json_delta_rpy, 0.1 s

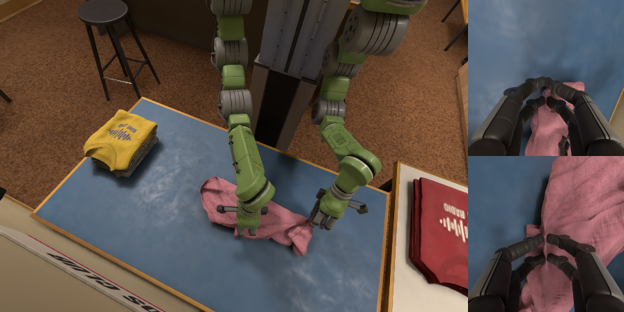R 531 81 855, 2 2 -100, -91 -41 -3, 1, tips 19 -9 144, 18 8 144, -18 8 144, -18 -8 144. L 439 293 886, 31 0 -95, 95 0 31, 0, tips 18 3 147, 18 -6 149, -18 -7 148, -18 8 148. Base. Camera 763 94 1615, -51 -17 -85, -40 91 6

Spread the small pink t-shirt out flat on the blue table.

{"right": {"position": {"x": -0.4, "y": -1.1, "z": 7.0}, "rotation": {"roll": 0.3, "pitch": -0.5, "yaw": -1.1}, "grip": 0.00}, "left": {"position": {"x": 2.3, "y": -1.2, "z": 6.7}}}
